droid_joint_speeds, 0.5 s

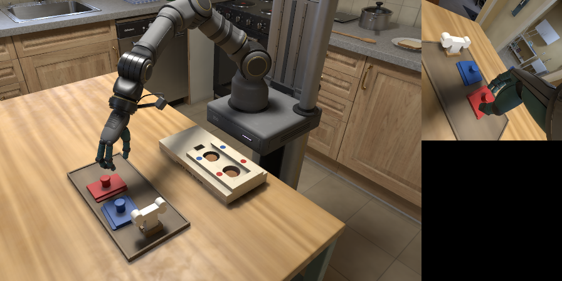R joints -148 -46 -121 84 -50 37 16, 611 107 86, 0 0 -100, 94 35 0, 35, tips 12 16 105, 18 63 105, 3 64 105. Torso joints 540. Base. Camera 846 709 565, -54 -63 -56, -77 64 2

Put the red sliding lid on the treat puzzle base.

[-0.06, -0.16, 0.03, -0.16, -0.26, 0.09, 0.25, 0.56, 0.000, 0.000, 0.000, 0.000, 0.000, 0.000, 0.000, 0.000, 0.000, 0.001, 0.000, 0.000, 0.000]
